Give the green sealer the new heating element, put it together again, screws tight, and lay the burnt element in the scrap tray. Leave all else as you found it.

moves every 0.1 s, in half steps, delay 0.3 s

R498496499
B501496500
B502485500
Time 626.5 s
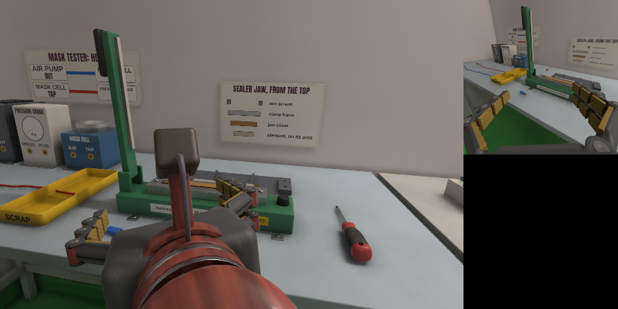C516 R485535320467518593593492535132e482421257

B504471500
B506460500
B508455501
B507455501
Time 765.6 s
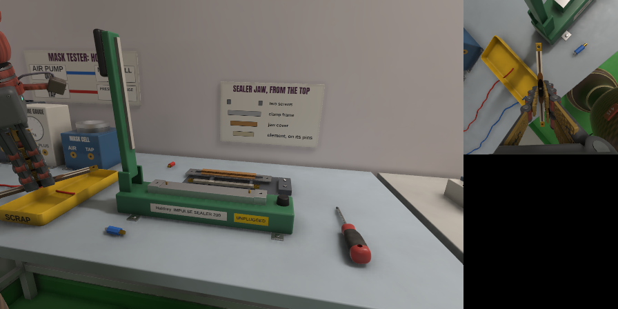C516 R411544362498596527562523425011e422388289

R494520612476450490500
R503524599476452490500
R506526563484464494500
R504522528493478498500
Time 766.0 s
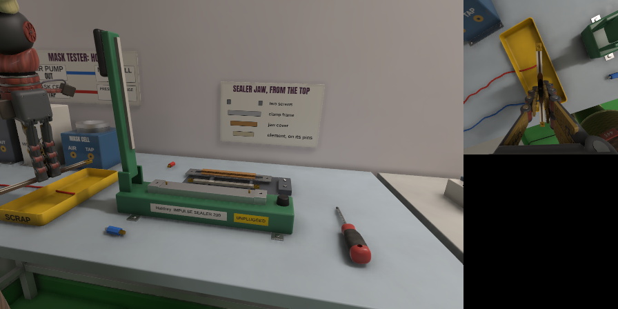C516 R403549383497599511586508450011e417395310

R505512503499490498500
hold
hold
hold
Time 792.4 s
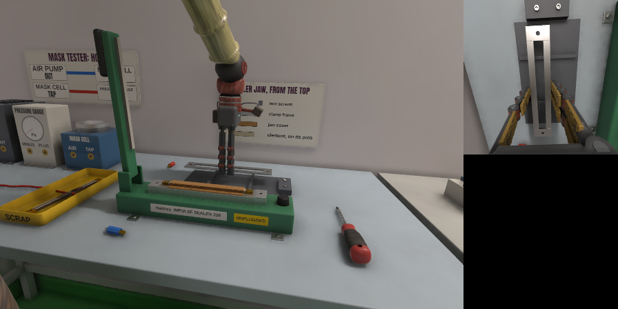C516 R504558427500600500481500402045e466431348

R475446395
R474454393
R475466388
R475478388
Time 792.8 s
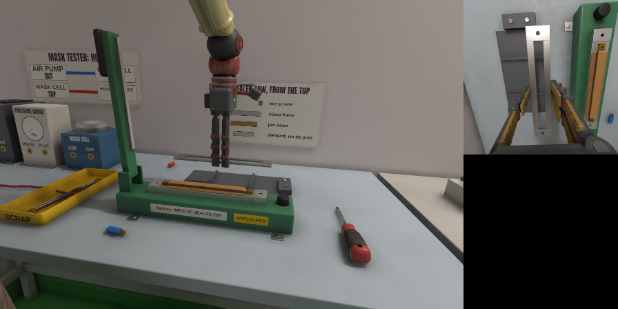C516 R500546408500600501481501402045e462414334

R476498399
R480518418
R489532449
R494534475
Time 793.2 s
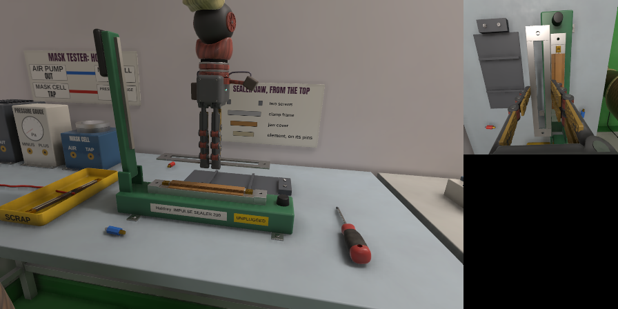C516 R495540386500600501481501402045e457401319

R497526490
R496514495
R497502497
hold
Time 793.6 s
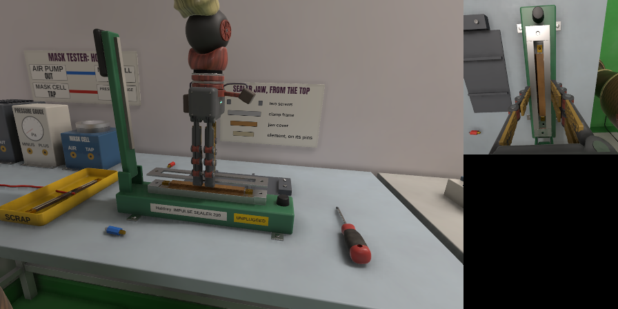C516 R493547377499600500481500402045e457400315

hold
hold
hold
R498498499
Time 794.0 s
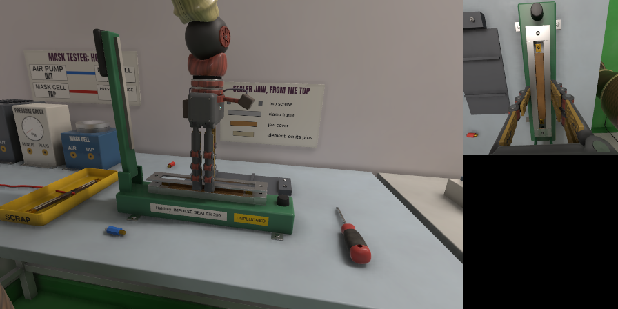C516 R493548376499600500481500402045e457401316

R498502499
R498506499
R498508499
R497508497
R497506497
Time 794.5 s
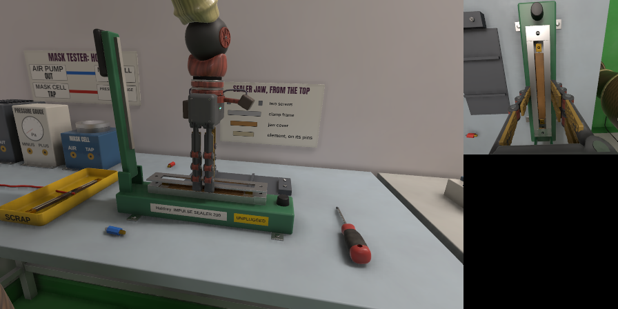C516 R493549377499600500481500402045e457402316

hold
hold
hold
R499496498499500498512
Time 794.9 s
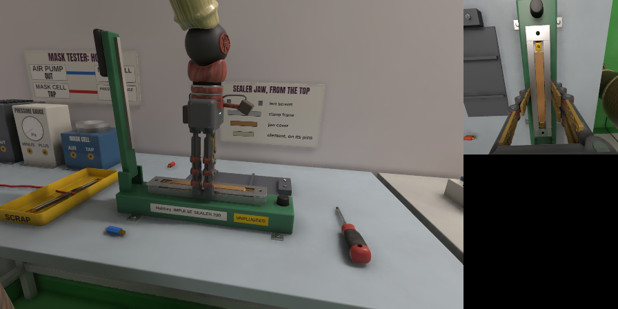C516 R493552377499600500481500402045e458403317

hold
hold
hold
hold
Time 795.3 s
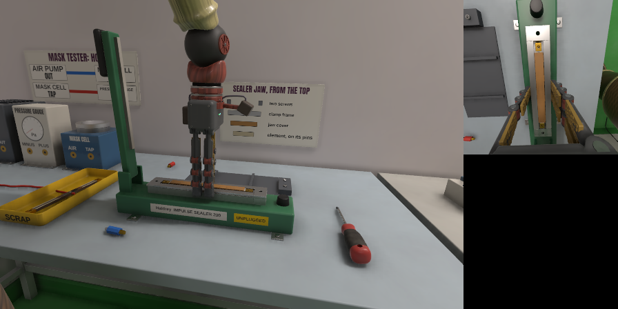C516 R493552377500600500481500402045e458403317

hold
hold
R498498499
hold
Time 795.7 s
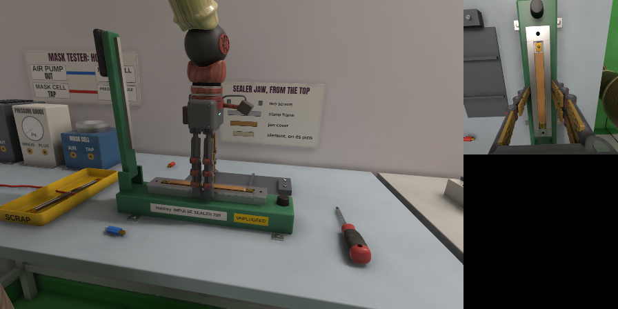C516 R493552377500600500481500402055e458403318

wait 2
R497490497
R497480497502500499465
R499454498504500499500
R502428501506500498500
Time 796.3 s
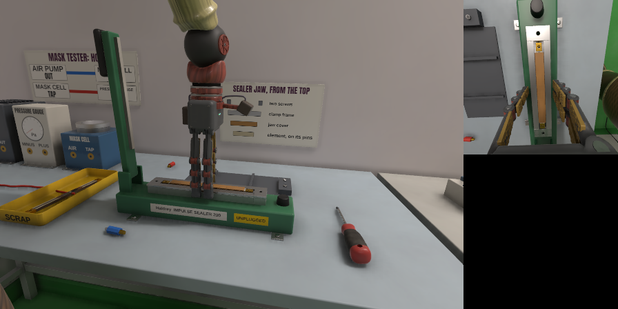C516 R493552377500600500481500402057e458403318

R514406511514500492500
R524404518523500485500
R540424530532500480500
R552454541535500477500
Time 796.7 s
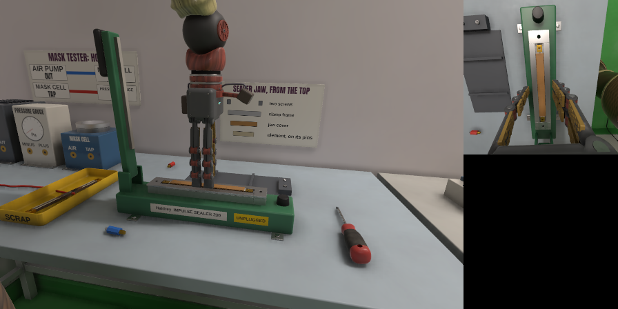C516 R493544377501600502481502402051e455399313

R565488551534500475500
R575512561532500476500
R583532567527500479500
R587544566518502484500
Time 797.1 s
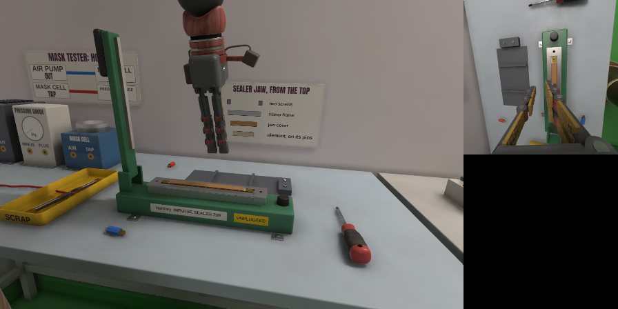C516 R501529383514597522483524404022e450392302

R587552566
R582556565499500498500
R580558564487500506500
R575556561479500513500
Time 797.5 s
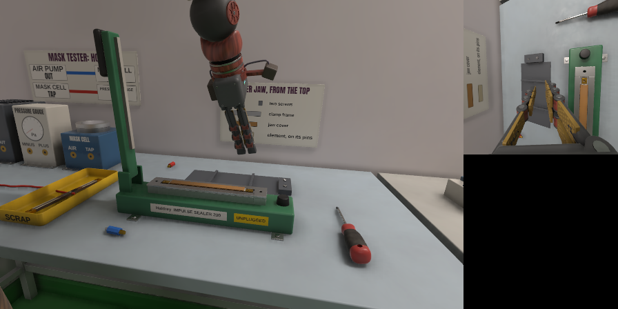C516 R517535396526588539488543410022e457399309

R567554555472500519500
R556548548469500522500
R545538539467500522500
R536532531467500522500
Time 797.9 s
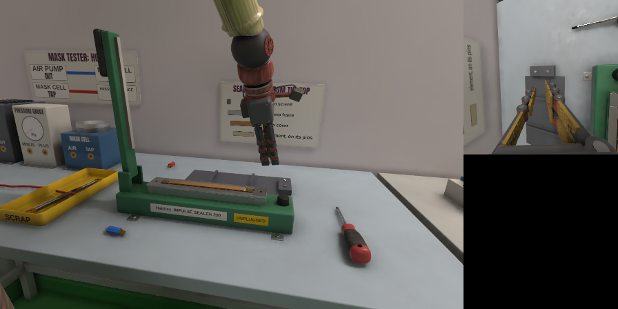C516 R534546410523592532486535407022e471413324

R525526520475500520500
R513524509483500513500
R502514501492500507500
Re504558507
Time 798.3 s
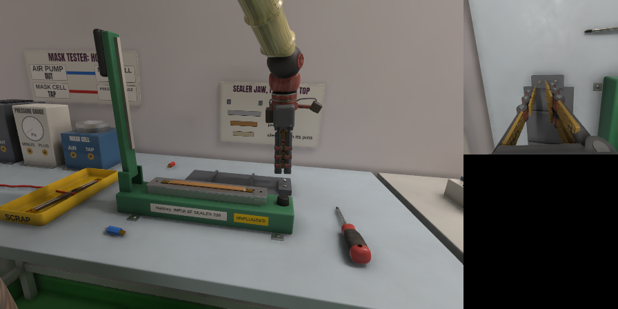C516 R544555419507599508482510402022e483434340

hold
Re500540500
hold
hold
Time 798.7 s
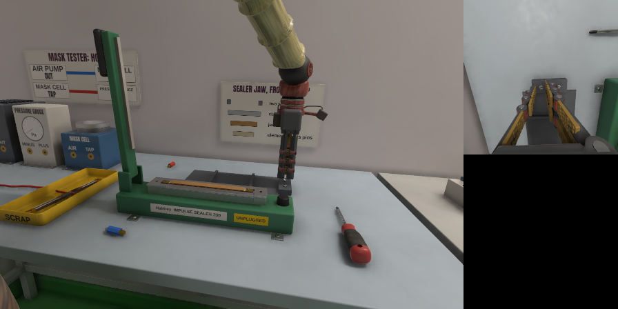C516 R546560420500600500481500402022e488445344

Re500540500
hold
hold
hold
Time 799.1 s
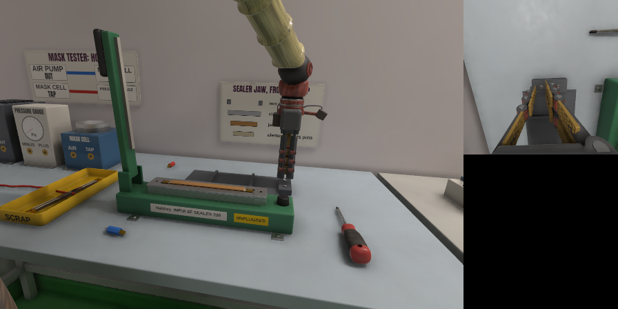C516 R546559420500600500481500402022e488445344

R499504498
R499510496
R497514497
R497512497
R497508497
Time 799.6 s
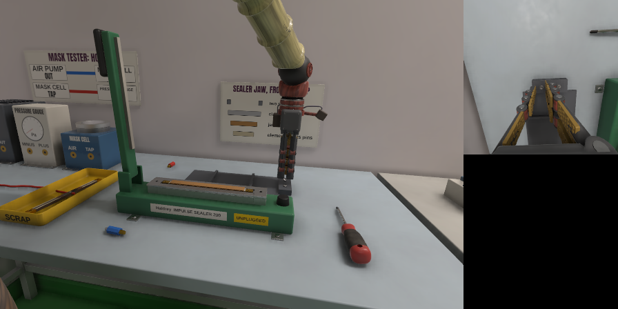C516 R546560420500600500481500402022e488445344

hold
R497500497500500500478
hold
hold
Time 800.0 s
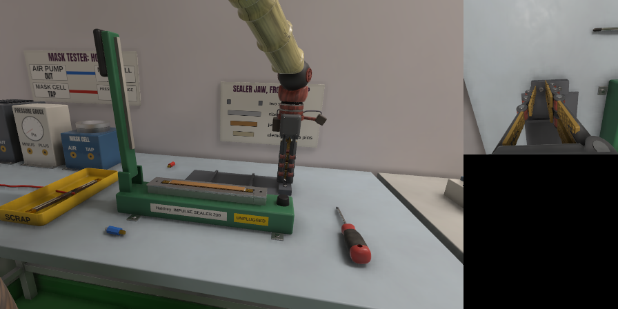C516 R546563420500600500481500402022e488447345

hold
hold
hold
hold
hold
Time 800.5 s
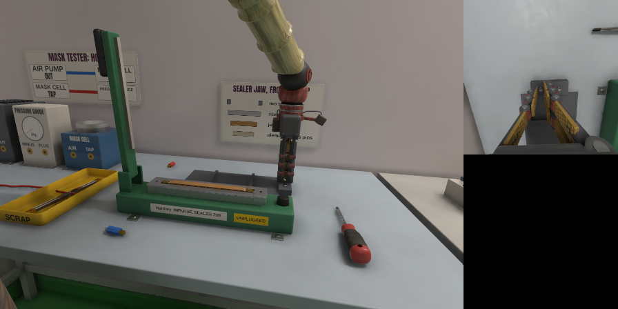C516 R546563420500600500481500402010e488447345

R499496498
R499492498
R499484498
R497476497
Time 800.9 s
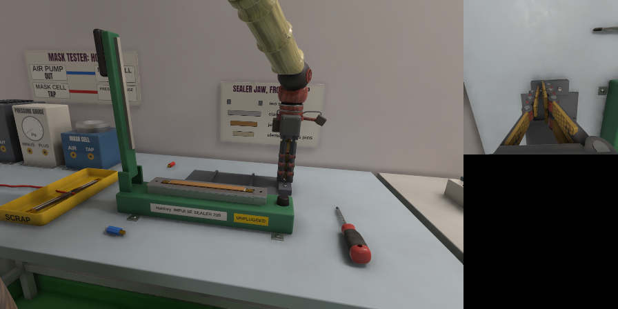C516 R546563420500600500481500402007e488447345

R497472497
R497480497
hold
hold
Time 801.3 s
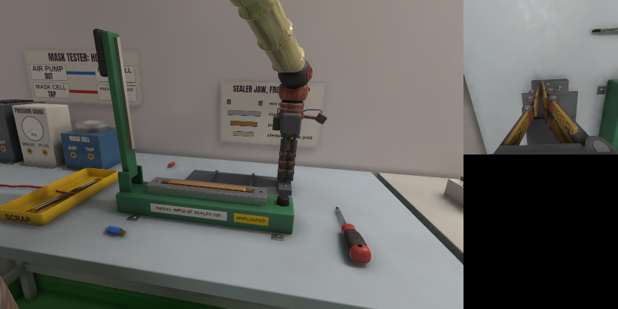C516 R546561420500600500481500402007e488446345

R498490499
R495480497503500497500
R487464491514500490500
R472452483524500482500
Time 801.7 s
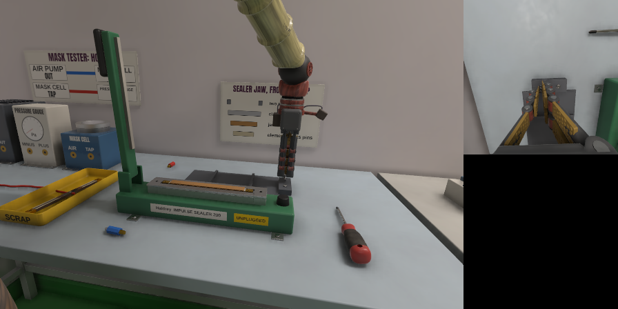C516 R546559420500600500481500402007e488445344

R457440473533500478500
R444436465535500477500
R432436460535498479500
R423440458532498482500
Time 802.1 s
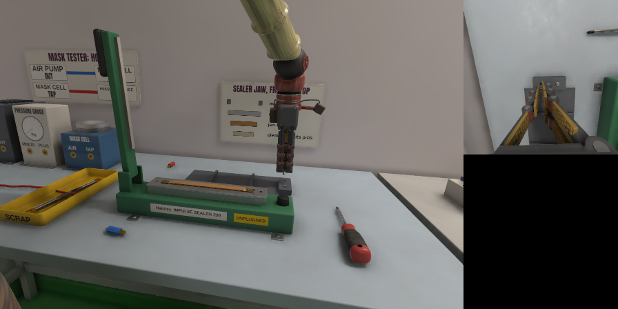C516 R544554419506599509482510402007e483433339

R412446455526500488500
R404454451519500492500
R397466449512498498500
R393476449506496505500
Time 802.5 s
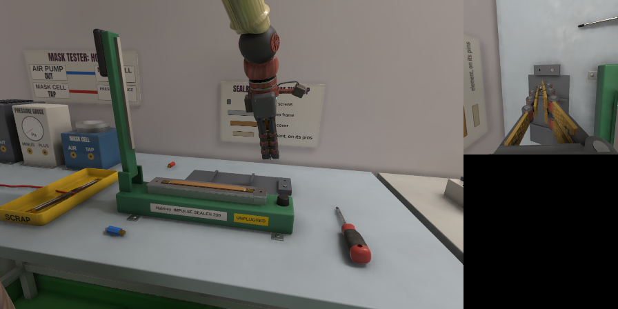C516 R531542412521592533486536408007e469411323

R391486449497496511500
R387496450490498516500
R388506452483498520500
R390512453477498521500
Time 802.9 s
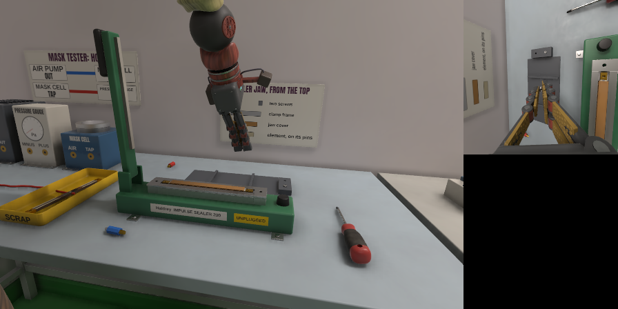C516 R510535402524587543488546412007e455400310

R393518455471498521500
R395522456466498520500
R402526458460498520500
R412526464458500521500
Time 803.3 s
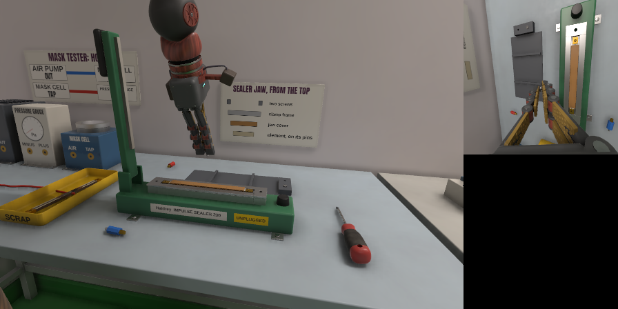C516 R488536392513593534485536408007e447394305

R441524476467500516500
R469520486480500510500
R490510495491500505500
R499502496
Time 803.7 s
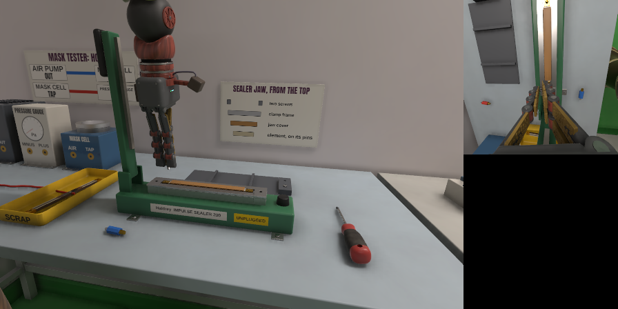C516 R468541384501600510482510402007e443395311

hold
Re506484525
Re506484525
Re504486522
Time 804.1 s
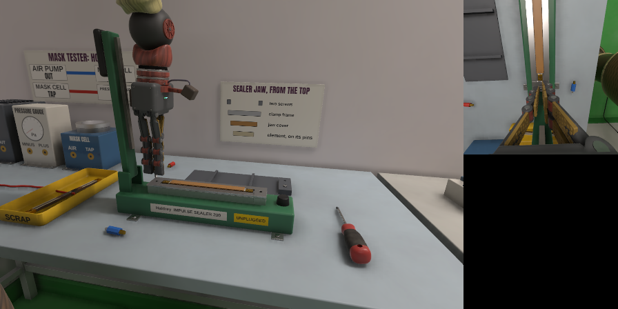C516 R464545382496600500482500402007e444397315

hold
Re503488518
Re503488518
hold
